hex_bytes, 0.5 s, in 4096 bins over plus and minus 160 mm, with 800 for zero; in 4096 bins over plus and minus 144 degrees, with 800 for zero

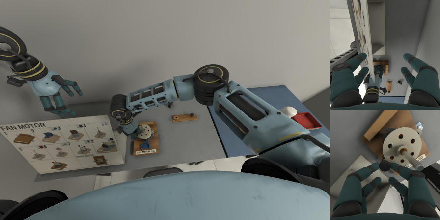R -169 544 206, -5 100 -7, 82 0 -57, 21, tips 18 -19 131, 19 19 131, -19 16 131, -19 -17 131. L -357 339 250, 0 100 0, -11 0 99, 77, tips 18 47 131, 19 -47 131, -19 -47 131, -19 46 131. Base. Head -8 57. Camera 1453, 0 84 54, 100 0 0

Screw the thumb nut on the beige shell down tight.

87F7357F884C7FCB6DF607FF8697D480075E7BB8007637C280089C7C38008008008008008004F9800800800800800800800800800800800800800800800800800
